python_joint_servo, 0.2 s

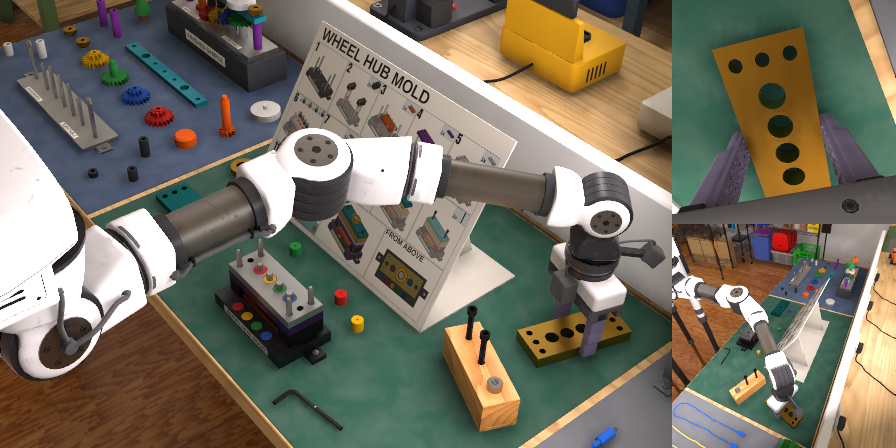R joints -7 93 103 52 79 82 -27, 885 -212 898, 0 0 -100, -29 -96 0, 58. Torso joints 673. Base. Camera 56 -748 1861, 47 61 -64, 79 -61 0
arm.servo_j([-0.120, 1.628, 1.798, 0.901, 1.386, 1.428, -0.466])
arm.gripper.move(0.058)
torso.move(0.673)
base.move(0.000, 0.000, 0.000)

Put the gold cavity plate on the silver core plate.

arm.servo_j([-0.133, 1.653, 1.787, 0.926, 1.377, 1.445, -0.476])
arm.gripper.move(0.048)
